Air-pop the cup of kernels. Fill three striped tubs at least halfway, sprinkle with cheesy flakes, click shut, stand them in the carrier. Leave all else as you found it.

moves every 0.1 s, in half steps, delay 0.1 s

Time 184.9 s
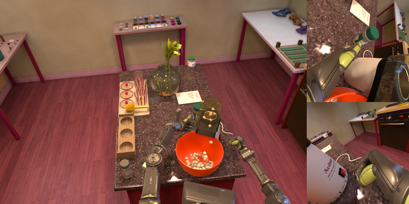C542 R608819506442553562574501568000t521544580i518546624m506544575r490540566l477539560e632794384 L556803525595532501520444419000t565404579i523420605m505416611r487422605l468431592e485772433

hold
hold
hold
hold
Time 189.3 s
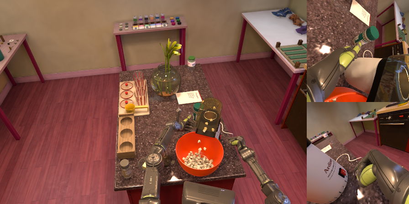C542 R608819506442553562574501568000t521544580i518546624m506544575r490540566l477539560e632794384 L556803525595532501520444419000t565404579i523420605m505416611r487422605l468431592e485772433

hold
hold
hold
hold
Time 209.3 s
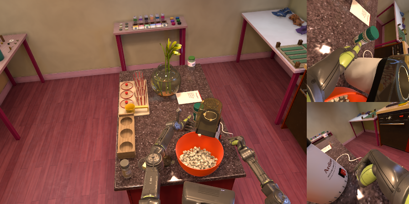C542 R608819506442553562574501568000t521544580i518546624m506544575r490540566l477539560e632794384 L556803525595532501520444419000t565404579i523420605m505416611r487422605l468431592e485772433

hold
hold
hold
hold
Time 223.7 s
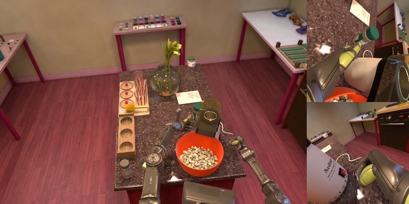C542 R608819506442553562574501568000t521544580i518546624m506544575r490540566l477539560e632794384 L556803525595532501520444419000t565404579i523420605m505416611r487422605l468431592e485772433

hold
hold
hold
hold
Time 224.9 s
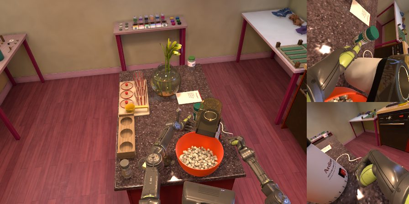C542 R608819506442553562574501568000t521544580i518546624m506544575r490540566l477539560e632794384 L556803525595532501520444419000t565404579i523420605m505416611r487422605l468431592e485772433

hold
hold
hold
hold
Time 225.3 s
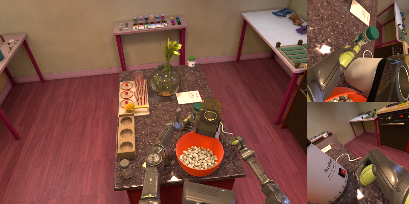C542 R608819506442553562574501568000t521544580i518546624m506544575r490540566l477539560e632794384 L556803525595532501520444419000t565404579i523420605m505416611r487422605l468431592e485772433

hold
hold
hold
hold
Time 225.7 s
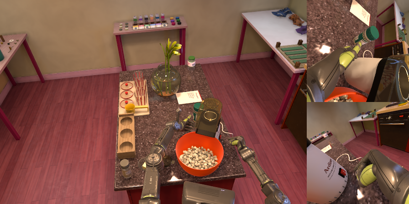C542 R608819506442553562574501568000t521544580i518546624m506544575r490540566l477539560e632794384 L556803525595532501520444419000t565404579i523420605m505416611r487422605l468431592e485772433

hold
hold
hold
hold
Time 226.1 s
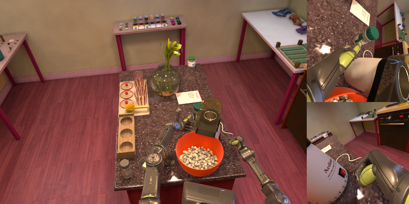C542 R608819506442553562574501568000t521544580i518546624m506544575r490540566l477539560e632794384 L556803525595532501520444419000t565404579i523420605m505416611r487422605l468431592e485772433

hold
hold
hold
hold
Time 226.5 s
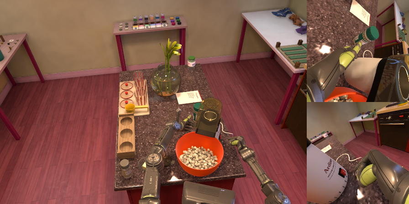C542 R608819506442553562574501568000t521544580i518546624m506544575r490540566l477539560e632794384 L556803525595532501520444419000t565404579i523420605m505416611r487422605l468431592e485772433

hold
hold
hold
hold
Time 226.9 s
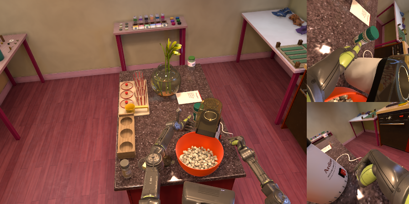C542 R608819506442553562574501568000t521544580i518546624m506544575r490540566l477539560e632794384 L556803525595532501520444419000t565404579i523420605m505416611r487422605l468431592e485772433

hold
hold
hold
hold
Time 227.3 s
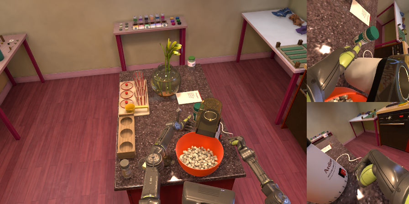C542 R608819506442553562574501568000t521544580i518546624m506544575r490540566l477539560e632794384 L556803525595532501520444419000t565404579i523420605m505416611r487422605l468431592e485772433

hold
hold
hold
hold
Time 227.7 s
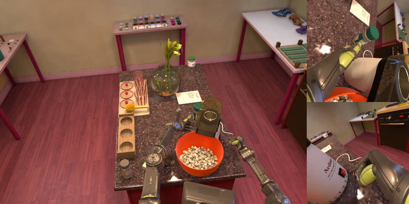C542 R608819506442553562574501568000t521544580i518546624m506544575r490540566l477539560e632794384 L556803525595532501519444419000t565404579i523420605m505416611r487422605l468431592e485772433

hold
hold
hold
hold
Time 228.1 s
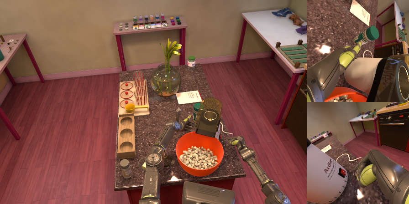C542 R608819506442553562574501568000t521544580i518546624m506544575r490540566l477539560e632794384 L556803525595532501520444419000t565404579i523420605m505416611r487422605l468431592e485772433

hold
hold
hold
hold
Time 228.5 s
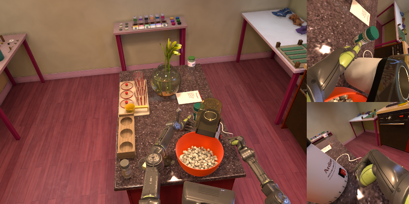C542 R608819506442553562574501568000t521544580i518546624m506544575r490540566l477539560e632794384 L556803525595532501520444419000t565404579i523420605m505416611r487422605l468431592e485772433

hold
hold
hold
hold
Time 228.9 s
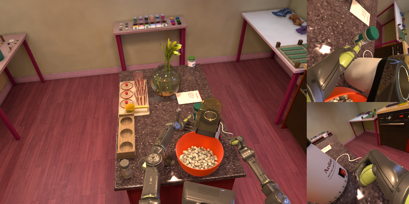C542 R608819506442553562574501568000t521544580i518546624m506544575r490540566l477539560e632794384 L556803525595532501520444419000t565404579i523420605m505416611r487422605l468431592e485772433

hold
hold
hold
hold
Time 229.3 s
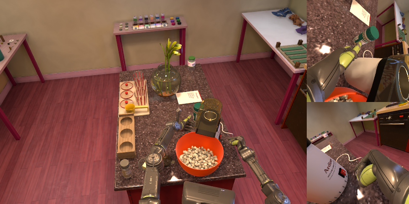C542 R608819506442553562574501568000t521544580i518546624m506544575r490540566l477539560e632794384 L556803525595532501520444419000t565404579i523420605m505416611r487422605l468431592e485772433

hold
hold
hold
hold
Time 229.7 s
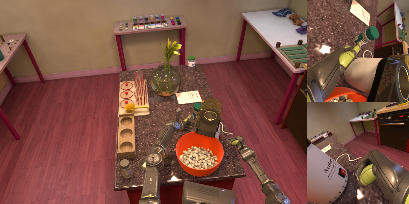C542 R608819506442553562574501568000t521544580i518546624m506544575r490540566l477539560e632794384 L556803525595532501520444419000t565404579i523420605m505416611r487422605l468431592e485772433

hold
hold
hold
hold
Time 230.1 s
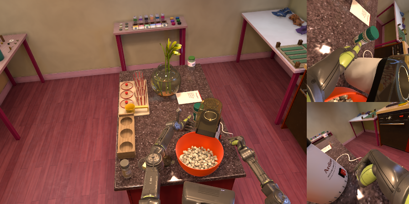C542 R608819506442553562574501568000t521544580i518546624m506544575r490540566l477539560e632794384 L556803525595532501520444419000t565404579i523420605m505416611r487422605l468431592e485772433

hold
hold
hold
hold
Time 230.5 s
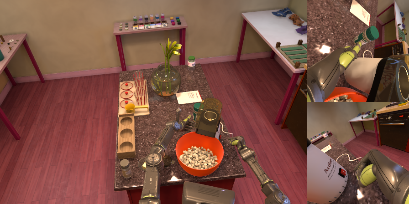C542 R608819506442553562574501568000t521544580i518546624m506544575r490540566l477539560e632794384 L556803525595532501520444419000t565404579i523420605m505416611r487422605l468431592e485772433

hold
hold
hold
hold
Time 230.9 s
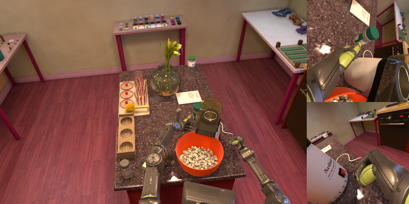C542 R608819506442553562574501568000t521544580i518546624m506544575r490540566l477539560e632794384 L556803525595532501520444419000t565404579i523420605m505416611r487422605l468431592e485772433

hold
hold
hold
hold
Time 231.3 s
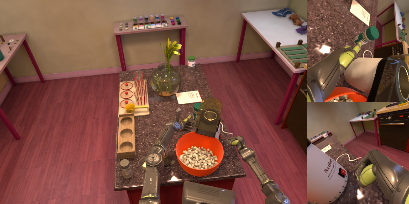C542 R608819506442553562574501568000t521544580i518546624m506544575r490540566l477539560e632794384 L556803525595532501520444419000t565404579i523420605m505416611r487422605l468431592e485772433

hold
hold
hold
hold
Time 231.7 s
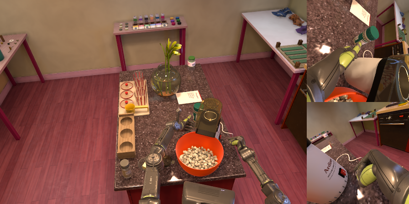C542 R608819506442553562574501568000t521544580i518546624m506544575r490540566l477539560e632794384 L556803525595532501520444419000t565404579i523420605m505416611r487422605l468431592e485772433

hold
hold
hold
hold
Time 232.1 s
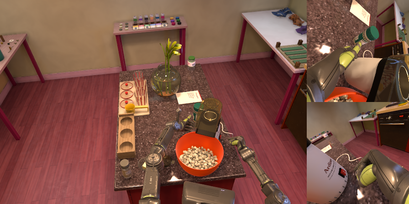C542 R608819506442553562574501568000t521544580i518546624m506544575r490540566l477539560e632794384 L556803525595532501520444419000t565404579i523420605m505416611r487422605l468431592e485772433

hold
hold
hold
hold
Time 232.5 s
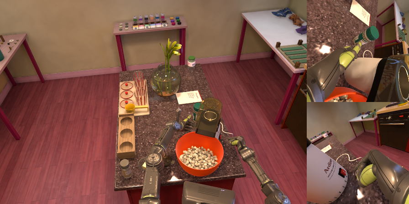C542 R608819506442553562574501568000t521544580i518546624m506544575r490540566l477539560e632794384 L556803525595532501520444419000t565404579i523420605m505416611r487422605l468431592e485772433

hold
hold
hold
hold
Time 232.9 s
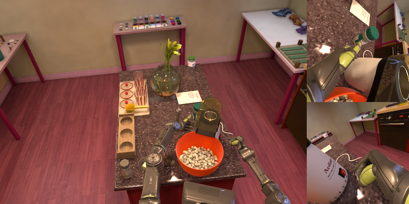C542 R608819506442553562574501568000t521544580i518546624m506544575r490540566l477539560e632794384 L556803525595532501520444419000t565404579i523420605m505416611r487422605l468431592e485772433

hold
hold
hold
hold
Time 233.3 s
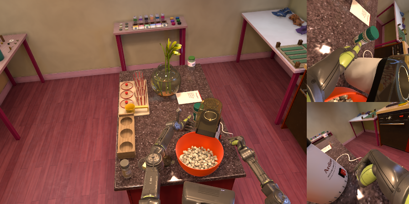C542 R608819506442553562574501568000t521544580i518546624m506544575r490540566l477539560e632794384 L556803525595532501520444419000t565404579i523420605m505416611r487422605l468431592e485772433

hold
hold
hold
hold
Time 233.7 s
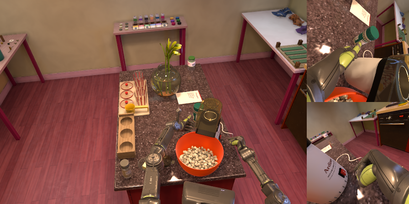C542 R608819506442553562574501568000t521544580i518546624m506544575r490540566l477539560e632794384 L556803525595532501520444419000t565404579i523420605m505416611r487422605l468431592e485772433

hold
hold
hold
hold
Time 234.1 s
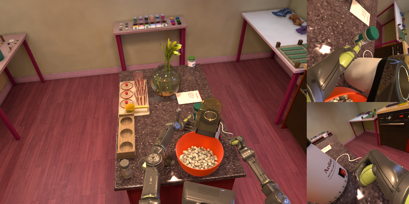C542 R608819506442553562574501568000t521544580i518546624m506544575r490540566l477539560e632794384 L556803525595532501520444419000t565404579i523420605m505416611r487422605l468431592e485772433

hold
hold
hold
hold
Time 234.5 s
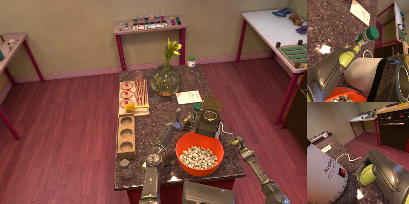C542 R608819506442553562574501568000t521544580i518546624m506544575r490540566l477539560e632794384 L556803525595532501520444419000t565404579i523420605m505416611r487422605l468431592e485772433

R498498499
R485506506 L503496497
R471514516 L510496499
R464518520 L514498498500498500500
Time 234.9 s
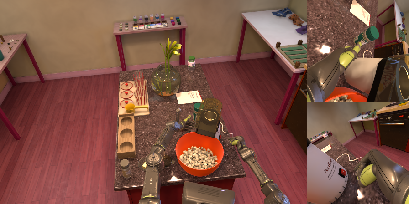C542 R607820507442553562574501568000t521544580i518546624m506544575r490540566l477539560e631795384 L557803526595532501520444419000t565404579i523420605m505416611r487422605l468431592e487772433

R466516520 L513500496
R471508514 L512496492
R479500506 L515496485
R482496501 L512496482
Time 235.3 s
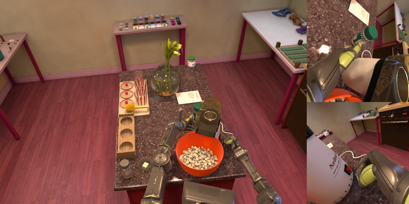C542 R600824512442553562573501568000t521544580i518546624m506544575r490540566l477539560e623796389 L560803527595532501520444420000t565404579i523420605m505416611r487422605l468431592e496771432

R479496500 L511496480
R479498498 L511496480
R477498498 L513496480
R473500499 L515496479
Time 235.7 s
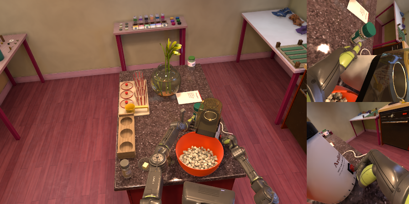C542 R598824512443554562574501567000t521544580i517546624m506544575r490540566l477539560e622796390 L563803524595532502521444420000t565404579i523420605m505416611r487422605l468431592e490772433

R468502499 L519498478m500502501
R468506499i500501500 L521498478
R470510498 L523500479m500505502
R471514500 L522500481m500505503
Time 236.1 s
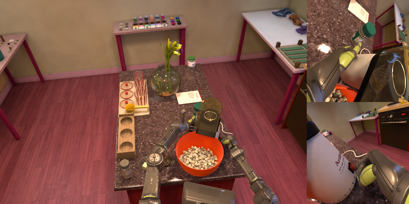C542 R597824512444554563575501566000t521544580i517549625m506544575r490540566l477539560e621797390 L563803523594533504522445419000t565404579i523420605m505412609r487422605l468431592e486771433

R471518500 L520502482m499505503
R471518500 Lm499505504
R471516500 L511506488
R475508501i500498499 L498504499m499502504
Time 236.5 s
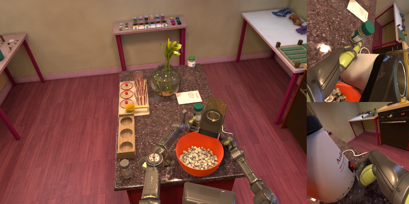C542 R597826511444553563575501566000t521544580i517550625m506544575r490540566l477539560e621798389 L565802522594533503522445419000t565404579i523420605m505417609r487422605l468431592e486771433

R483498499 L484504509m499500504
R495494497i500498499 L472502512m499499503
R509490495e509486502 L465498510m500499501
R526488489i500500499e520484497 L471496506m500499499
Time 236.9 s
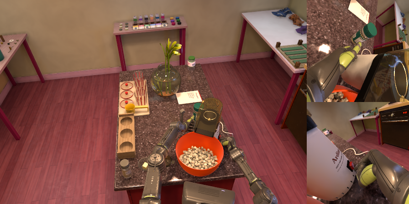C542 R596826512442553562574501568000t521544580i517546624m506544575r490540566l477539560e621798390 L561803525595532502521444420000t565404579i523420605m504418613r487422605l468431592e488772433

R539488483 L479496500m501498498
R550492478 L488496495
R555488474i499503501 L491498496
R534490480
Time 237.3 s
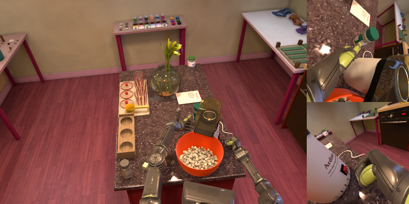C542 R604825509442553562574501568000t521544580i518545623m506544575r490540566l477539560e627796387 L556803527595532502520444420000t565404579i523420605m505416612r487422605l468431592e489772433

R512496490i500502501 L498496492
hold
Ri500502501
hold
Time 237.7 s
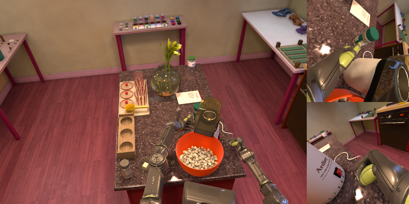C542 R609824507442553562574501568000t521544580i518547624m506544575r490540566l477539560e630796384 L556803527595532501520444420000t565404579i523420605m505416612r487422605l468431592e491772432

hold
L497496490
hold
hold
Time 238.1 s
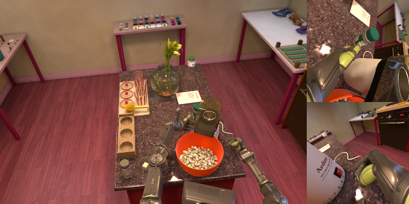C542 R609824507442553562574501568000t521544580i518547624m506544575r490540566l477539560e630796384 L556803527595532502520444420000t565404579i523420605m505416612r487422605l468431592e490772433

L498498492
hold
hold
R481498505 L502496493500502500500
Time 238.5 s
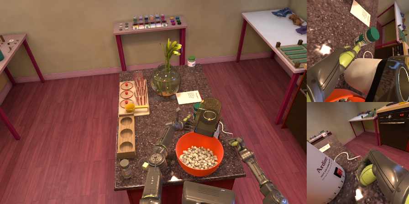C542 R609824507442553562574501568000t521544580i518547624m506544575r490540566l477539560e630796384 L556803527595532502520444420000t565404579i523420605m505416612r487422605l468431592e489772433

R464500512500502500500 L508498492
R457500516500504500500 L509498487500502500500
R462502513 L501498489
R473498506500502500500 L497498490500502500500e520498496
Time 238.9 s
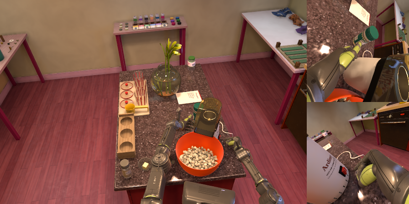C542 R603824510443553563574501567000t521544580i518547624m506544575r490540566l477539560e626797387 L558803527595532500519444419000t565404579i523420605m505416612r487422605l468431592e494771432

R490496501
hold
hold
hold
